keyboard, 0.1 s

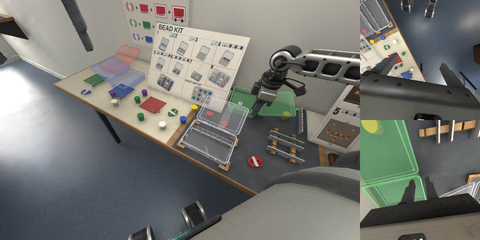R 305 382 390, 0 100 0, -43 0 -90, 26. L -210 81 219, 0 100 0, -92 0 -39, 110. Base. Head -23 49. Camera 434, 0 75 66, 100 0 0

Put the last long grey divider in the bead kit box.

R> r16 q2
